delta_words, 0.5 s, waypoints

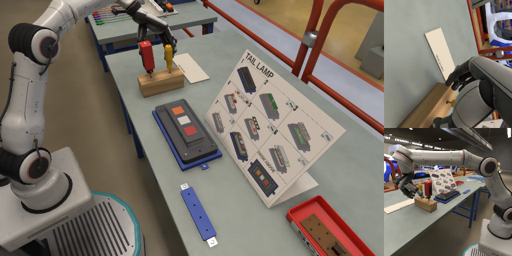R -154 563 984, 12 83 -54, 82 23 52, 84, tips 21 14 176, 30 119 178, 6 119 178, -18 120 173, -39 122 155. Base. Camera 1533, 0 72 70, 100 0 0

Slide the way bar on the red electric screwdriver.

R left 4 down 4 near 2 tipaway 0 open 1t500499500i500500500m500500499r500500500l500501500 B500500500
